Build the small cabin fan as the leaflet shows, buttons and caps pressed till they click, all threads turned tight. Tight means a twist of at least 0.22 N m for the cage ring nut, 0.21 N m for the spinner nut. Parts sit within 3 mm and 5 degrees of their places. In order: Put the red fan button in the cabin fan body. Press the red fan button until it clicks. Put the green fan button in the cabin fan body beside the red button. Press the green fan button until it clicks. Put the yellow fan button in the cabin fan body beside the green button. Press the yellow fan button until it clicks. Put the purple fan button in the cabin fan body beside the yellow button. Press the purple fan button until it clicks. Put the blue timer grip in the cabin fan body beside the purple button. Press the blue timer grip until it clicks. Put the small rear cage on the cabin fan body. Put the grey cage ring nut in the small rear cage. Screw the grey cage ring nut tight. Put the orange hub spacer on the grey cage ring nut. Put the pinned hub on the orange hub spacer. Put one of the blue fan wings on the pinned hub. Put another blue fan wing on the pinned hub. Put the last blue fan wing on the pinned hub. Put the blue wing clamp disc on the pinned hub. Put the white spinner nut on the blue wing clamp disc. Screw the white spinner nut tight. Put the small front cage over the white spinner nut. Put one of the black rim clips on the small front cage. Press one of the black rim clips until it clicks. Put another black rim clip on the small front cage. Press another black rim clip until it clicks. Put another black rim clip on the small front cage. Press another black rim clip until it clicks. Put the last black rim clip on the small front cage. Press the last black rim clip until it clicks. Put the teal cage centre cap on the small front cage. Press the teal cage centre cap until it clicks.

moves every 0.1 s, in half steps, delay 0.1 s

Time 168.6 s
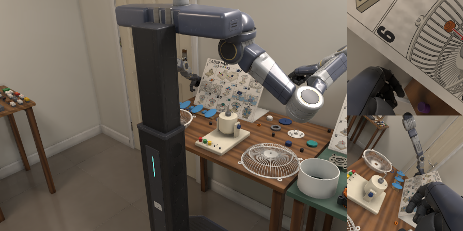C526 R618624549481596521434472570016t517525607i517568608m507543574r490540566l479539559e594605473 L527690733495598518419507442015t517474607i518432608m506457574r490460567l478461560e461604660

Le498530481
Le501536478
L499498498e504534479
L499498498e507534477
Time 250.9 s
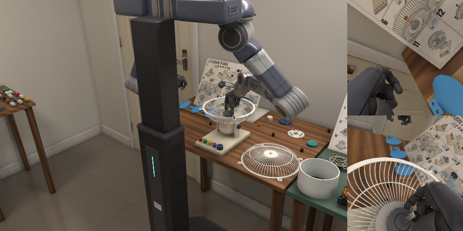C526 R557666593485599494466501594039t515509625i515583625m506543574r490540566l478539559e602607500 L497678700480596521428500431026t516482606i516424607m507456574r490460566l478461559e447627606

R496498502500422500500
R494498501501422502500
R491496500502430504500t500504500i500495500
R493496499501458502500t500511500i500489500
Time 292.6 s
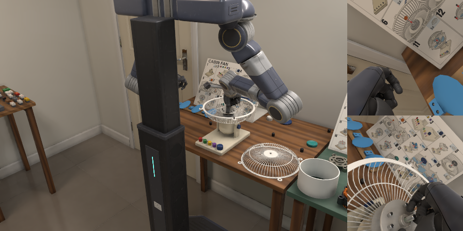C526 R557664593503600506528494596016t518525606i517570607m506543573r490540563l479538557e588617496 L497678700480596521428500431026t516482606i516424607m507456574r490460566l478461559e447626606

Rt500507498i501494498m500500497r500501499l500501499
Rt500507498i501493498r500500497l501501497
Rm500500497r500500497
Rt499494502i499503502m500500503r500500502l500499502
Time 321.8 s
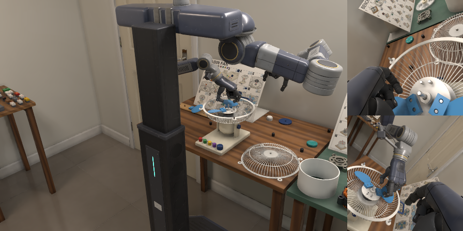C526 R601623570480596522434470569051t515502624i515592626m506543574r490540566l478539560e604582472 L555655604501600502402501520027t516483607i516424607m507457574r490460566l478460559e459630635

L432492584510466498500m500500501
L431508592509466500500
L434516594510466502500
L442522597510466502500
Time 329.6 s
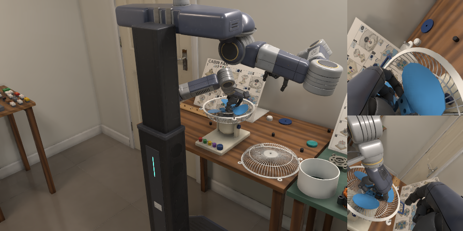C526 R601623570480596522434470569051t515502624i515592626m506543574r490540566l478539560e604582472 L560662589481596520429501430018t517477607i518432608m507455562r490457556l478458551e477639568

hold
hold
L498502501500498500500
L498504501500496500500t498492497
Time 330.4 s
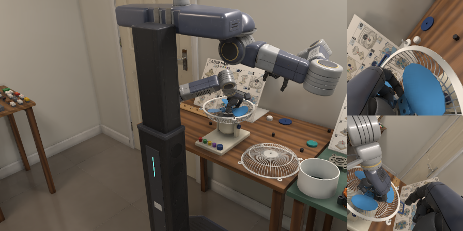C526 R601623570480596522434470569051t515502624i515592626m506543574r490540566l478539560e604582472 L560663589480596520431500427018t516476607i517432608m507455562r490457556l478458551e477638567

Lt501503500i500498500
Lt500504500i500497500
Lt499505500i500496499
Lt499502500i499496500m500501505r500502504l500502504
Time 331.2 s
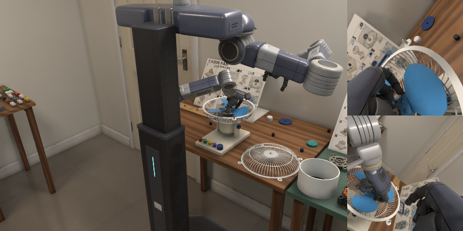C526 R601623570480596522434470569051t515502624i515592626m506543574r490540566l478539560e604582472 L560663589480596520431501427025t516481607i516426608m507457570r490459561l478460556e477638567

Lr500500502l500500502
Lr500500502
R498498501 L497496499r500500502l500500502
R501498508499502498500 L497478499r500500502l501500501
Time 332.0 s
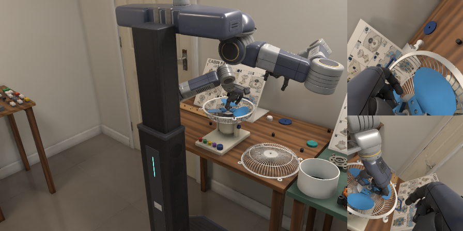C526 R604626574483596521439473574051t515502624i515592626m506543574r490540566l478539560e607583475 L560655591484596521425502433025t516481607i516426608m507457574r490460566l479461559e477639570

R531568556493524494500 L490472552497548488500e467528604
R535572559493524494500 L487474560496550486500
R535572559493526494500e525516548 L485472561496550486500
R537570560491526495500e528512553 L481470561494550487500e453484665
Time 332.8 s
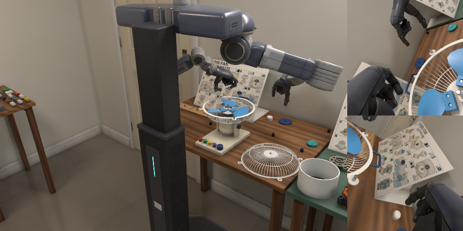C526 R620657600495599513469486594051t515502624i515592626m506543574r490540566l478539560e618590499 L554643616515598514401515501025t516481607i516425608m507457574r490460566l479461559e452634626

R540560557492524497500 L459464551489546494500e448466525
R540560557492524497500 L456460550487546495500e470476517
R542560556492524497500 L454454549487548495500e480470533
R539556553495524498500 L453450542489548494500
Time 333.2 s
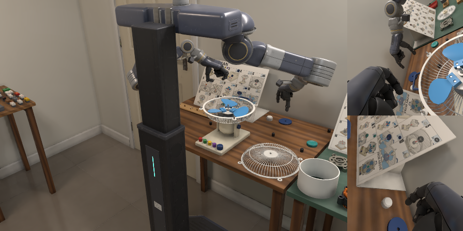C526 R629671613498600507487493599051t515502624i515592626m506543574r490540566l478539560e620593516 L545635627522597500408521532025t516481607i516425608m507457574r490460566l479461559e443627631

R536548547495522498500 L455450537489544496500
R530542537495518498500 L458456529488536499500
R524536529495514498500 L462464523491530500500
R514532518497510499500 L470478516493524499500
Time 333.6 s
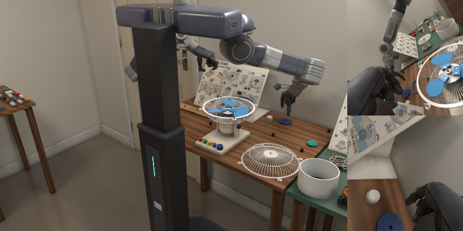C526 R637682623500600502501498600051t515502624i515592626m506543574r490540566l478539560e618598530 L536624635523596486422527556025t516481607i516425608m507457574r490460566l479461559e442619640

R508526509497508499500 L476492510494518501500
R503516503499506498500 L485498506496512502500
hold
hold
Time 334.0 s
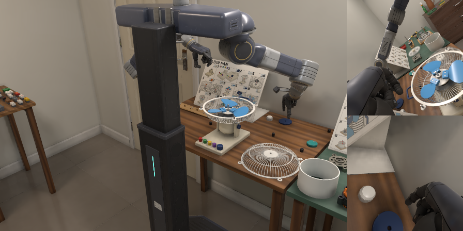C526 R639688625500600501507499600051t515502624i515592626m506543574r490540566l478539560e616600533 L532622638522596480429530564025t516481607i516425608m507457574r490460566l479461559e442617642

R499498498500500500500
hold
R499498498 L498500496
L500502496
hold
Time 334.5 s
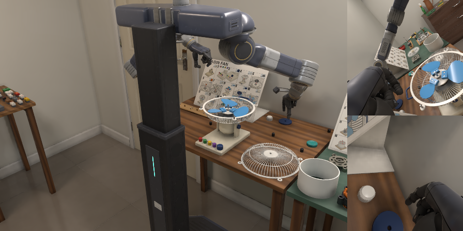C526 R639687625500600501507499600051t515502624i515592626m506543574r490540566l478539560e616600534 L532623637521596480429529564025t516481607i516425608m507457574r490460566l479461559e442617642

hold
R497512499
R497526499
R495534498e485524515 L499498498
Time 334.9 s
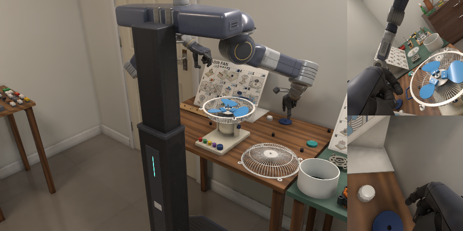C526 R639689625500600501507499600051t515502624i515592626m506543574r490540566l478539560e615603535 L532623637521596480429529564025t516481607i516425608m507457574r490460566l479461559e442617642

R497534497e483524516
R497530499e483522516
R499524498t500506500i500497499e485518515
R498514496
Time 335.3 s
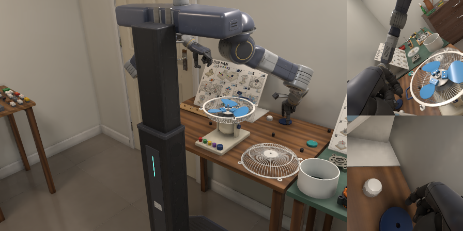C526 R639697625500600500507499600051t515502624i515592626m506543574r490540566l478539560e612607537 L532623637521596480429529564025t516481607i516425608m507457574r490460566l479461559e442617642

R498506496t500506500i500496500
R499502498t500506500i500493500
hold
Ri499494500
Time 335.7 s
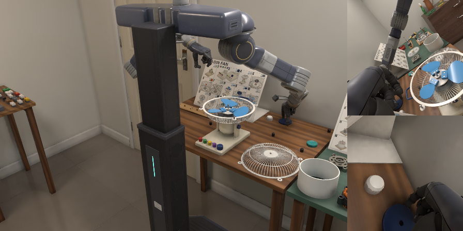C526 R639698625500600500507500600043t515507624i515586625m506543574r490540566l478539560e611608538 L532623637521596480429529564025t516481607i516425608m507457574r490460566l479461559e442617642

Rt500504500i500497500m500500499r500500499
Rm500500498r500500498l501501498
Rm500500497r500500497
Rm500500497l500501498
hold
Rr500500499l500500499
R498498496t500501500i500499500m500500501r500501500l501500500
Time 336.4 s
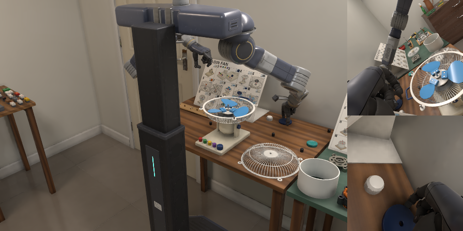C526 R639698625500600500507500600042t515507624i515585625m506543571r490540563l478540557e611608538 L532623637521596480429529564025t516481607i516425608m507457574r490460566l479461559e442617642

R498496496500498500500t500499500i500501500r500500501
R499494498500486500500t500497500i500502500r500500501l500500501
R499494498502474499500t500496500i500503500
R497496499500470500500i500505500m500500501
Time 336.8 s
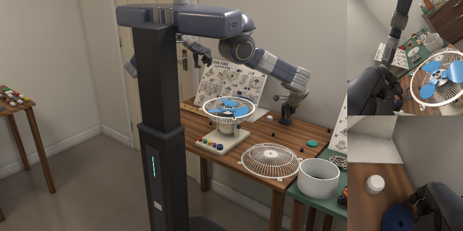C526 R639698625500600500500500600045t515505624i515587625m506543572r490541564l479540558e610609539 L532623637521596480429529564025t516481607i516425608m507457574r490460566l479461559e442617642

R497498499500468500500m500500502r500500501l500500501
R497500499500468500500i500502500r500500502
R497502499500470500500t500506500i500494500m500500502l500499502
R497500499500482500500
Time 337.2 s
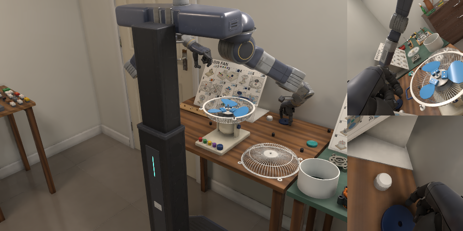C526 R639698625500600500476500597049t515503624i515591625m506543573r490541565l478540559e606609549 L532623637521596480429529564025t516481607i516425608m507457574r490460566l479461559e442617642

R497500497500494500500t500506500i500494500
Rt500506500i500494500
Ri500494500
Rt500501500i500499500
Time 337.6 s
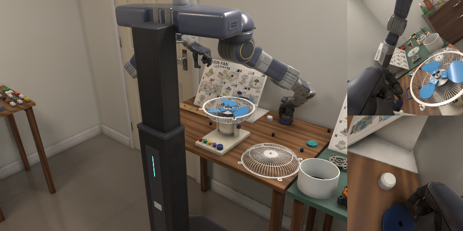C526 R639698625500600501471499596040t515508624i515584625m506543574r490541566l478539560e605609551 L532623637521596480429529564025t516481607i516425608m507457574r490460566l479461559e442617642

Rt500504500i500497500m500500499r500500499l501500499
Rm500500497r500500498l501501498
Ri500496500r500500497
Rm500500497l500500498
hold
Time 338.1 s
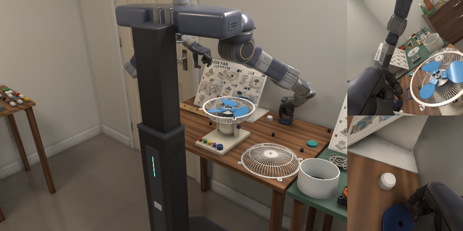C526 R639698625500600500471499596040t515508624i515583625m506543571r490541563l479539557e605609551 L532623637521596480429529564025t516481607i516425608m507457574r490460566l479461559e442617642

hold
R498492496
R497482497
R492470501
R481464506502498499500
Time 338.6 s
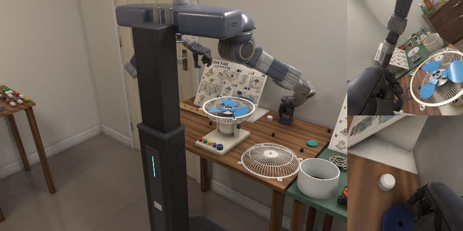C526 R638695626500600500471500596040t515508624i515583625m506543570r490540563l479539557e608608546 L532623637521596480429529564025t516481607i516425608m507457574r490460566l479461559e442617642

R461474515e517488479
R445486524500496500500e508490494
R441492526
R447492523501498502500
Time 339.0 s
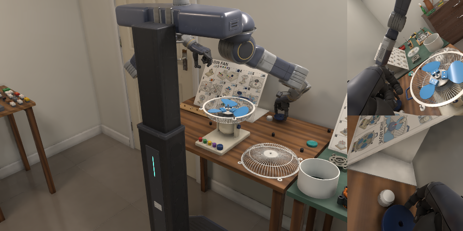C526 R629691629500600501469499595040t515508624i515583625m506543570r490540563l479539557e611606543 L532623637521596480429529564025t516481607i516425608m507457574r490460566l479461559e442617642

R456492519501498502500
R465494515
R478500510
R488508503500498500500
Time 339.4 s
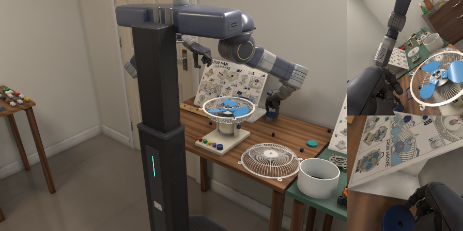C526 R620691634499600501468499595040t515508624i515583625m506543570r490540563l479539557e610606544 L532623637521596480429529564025t516481607i516425608m507457574r490460566l479461559e442617642

R495514498
R498514496
R499508498
hold
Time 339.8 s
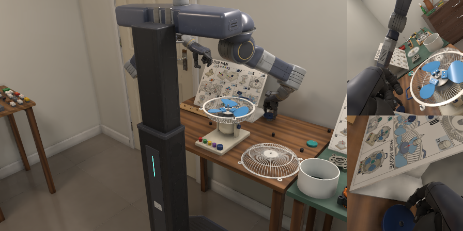C526 R620693634499600501467499594040t515508624i515583625m506543570r490540563l479539557e609608545 L532623637521596480429529564025t516481607i516425608m507457574r490460566l479461559e442617642

hold
R500502496
hold
R500498496t501506500i501495500r500500499l500501499
R505480496t501511500i501490500m500500498r500501498l500501498
R508460492t501512500i501489500m500500497r500500497l501501498e520474487
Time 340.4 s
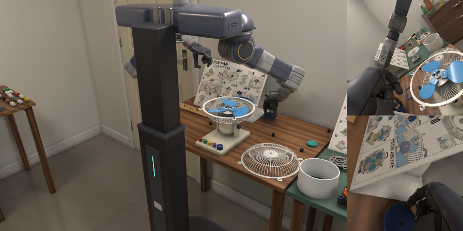C526 R620693634499600501467499594039t515509624i515583625m506543570r490541562l479540556e610607544 L532623637521596480429529564025t516481607i516425608m507457574r490460566l479461559e442617642

R503438481502498499500m500500497r500500497l501501498e534460468
R495424465500496500500m500500497r499500497l500501498
R479414448500496500500i501488499m500500497l500500498
R464412437500496500500m500500497r500501498l500500498
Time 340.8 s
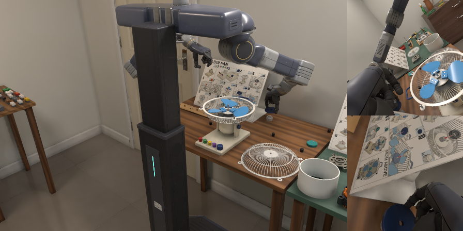C526 R620679629500600501465499594038t515510624i515583626m506543566r490541559l479541554e618597532 L532623637521596480429529564025t516481607i516425608m507457574r490460566l479461559e442617642

R451418434500496500500e529436426
R441422436498496501500t500511499i501489499m500501498r500501498l500501498e521432434
R431426438498496501500e514434442
R425430443e508436448
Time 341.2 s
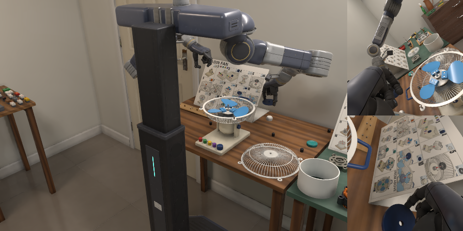C526 R609661615500600501463499593039t515509624i515582625m506544563r490542557l478541551e623582516 L532623637521596480429529564025t516481607i516425608m507457574r490460566l479461559e442617642

R418436447499496503500m500501500r500501499e505434461
R412440449499496503500
R407444453500496500500
R402450456500496500500
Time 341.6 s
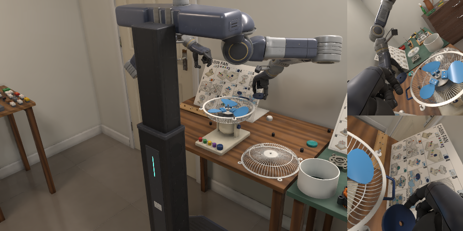C526 R591647603500600501461499592039t515509624i515582625m506545563r490543556l478542551e623568509 L532623637521596480429529564025t516481607i516425608m507457574r490460566l479461559e442617642

R398458462e499450507
R396470467499498503500e500470524
R400486476499496503500e505510531
R411502482e505544537
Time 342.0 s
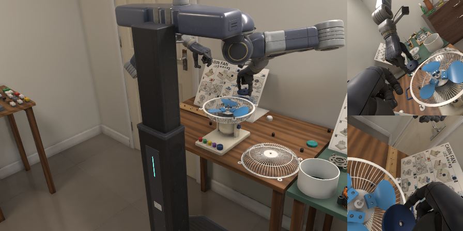C526 R569640595500600501458499591039t515509624i515582625m506545563r490543556l478542551e624562512 L532623637521596480429529564025t516481607i516425608m507457574r490460566l479461559e442617642

R434520490
R454536494500500500500
R474538496500498500500
R488532499
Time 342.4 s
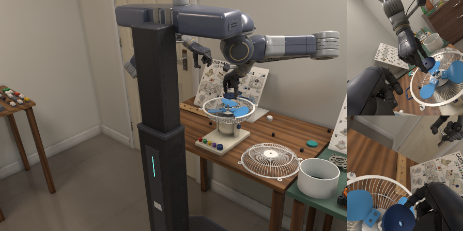C526 R556645593500600500457499590039t515509624i515582625m506545563r490543556l478542551e624575518 L532623637521596480429529564025t516481607i516425608m507457574r490460566l479461559e442617642

R497518497
hold
hold
hold
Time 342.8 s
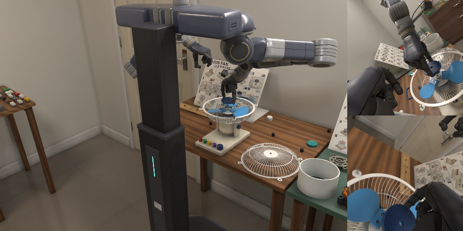C526 R556648593500600501457499590039t515509624i515582625m506545563r490543556l478542551e624578518 L532623637521596480429529564025t516481607i516425608m507457574r490460566l479461559e442617642

Rt502511499
hold
R502500499
hold
R499498498
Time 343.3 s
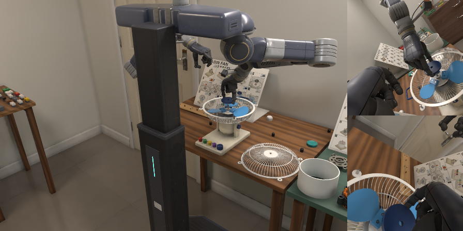C526 R556648593500600501457499590039t516509624i515582625m506545563r490543556l478542551e624577518 L532623637521596480429529564025t516481607i516425608m507457574r490460566l479461559e442617642

hold
hold
R496508495501500497500
R495518493503500497500
R497518497t499511500
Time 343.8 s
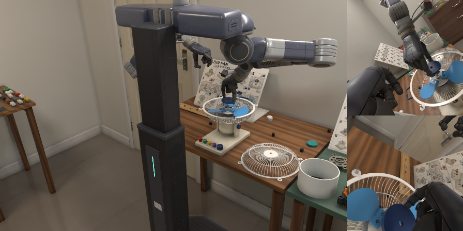C526 R556650593501600501457499590039t516509624i515582625m506545563r490543556l478542551e623580517 L532623637521596480429529564025t516481607i516425608m507457574r490460566l479461559e442617642

R499512503
R500510504
R502508504
R500508500t501512499i500490499
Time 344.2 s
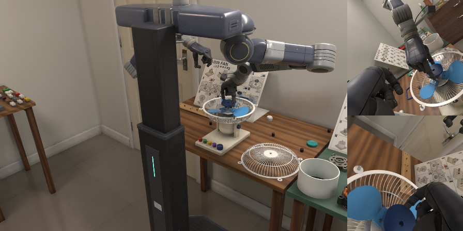C526 R556652593501600502457499590040t515509624i515582625m506545563r490543556l478542551e623582518 L532623637521596480429529564025t516481607i516425608m507457574r490460566l479461559e442617642

R497510497
hold
hold
hold
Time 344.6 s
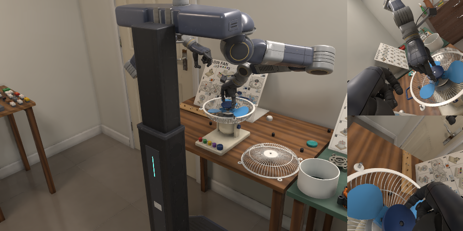C526 R556654593501600502457499590039t515509624i515582625m506545563r490543556l478542551e623584518 L532623637521596480429529564025t516481607i516425608m507457574r490460566l479461559e442617642

R499506498
R499510498501500497500
R499510498
R499508498t501508500i501492500
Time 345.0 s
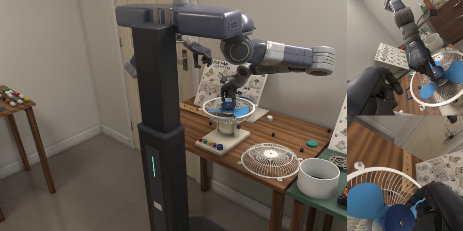C526 R556656594502600502457499590039t515509624i515582625m506545563r490543556l478542551e622586517 L532623637521596480429529564025t516481607i516425608m507457574r490460566l479461559e442617642

R499506498t500503500i500497500
Rt500499500i500501500
Rt500498500i500502500
R499498498t500497500i500503500
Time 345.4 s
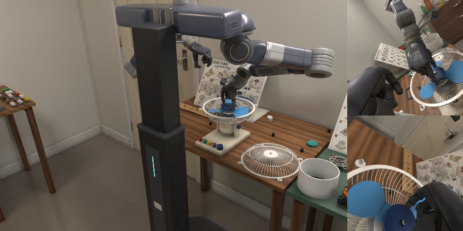C526 R556657594502600502457499590042t515508624i515584625m506545563r490543556l478542551e622587517 L532623637521596480429529564025t516481607i516425608m507457574r490460566l479461559e442617642

Rt500496500i500504500
Rt500497500i500504500m500499502r500499502l500499501
Rt500499500m500499505r500497503
Rm500498507r500498506l501498505
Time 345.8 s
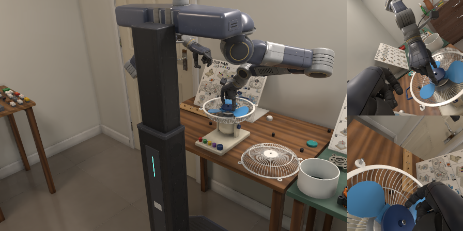C526 R556657594502600502457499590047t515504624i515588625m506545564r490542557l478541551e622586517 L532623637521596480429529564025t516481607i516425608m507457574r490460566l479461559e442617642

Rm500499507r500499504l501499504
Rm500500506r500500503
Rr500501504l501499503
hold
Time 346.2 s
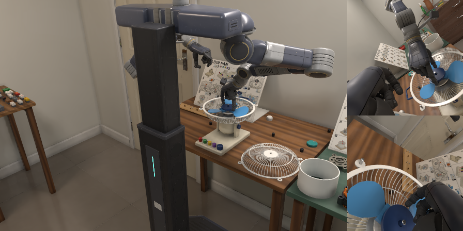C526 R556657594502600502457499590046t515505624i515589625m506543573r490540562l479540556e622586517 L532623637521596480429529564025t516481607i516425608m507457574r490460566l479461559e442617642

R499498498m500500501l500499502
R499488498r500500502l500500502e504484505
R499476498e505476507
R499472498e506474504
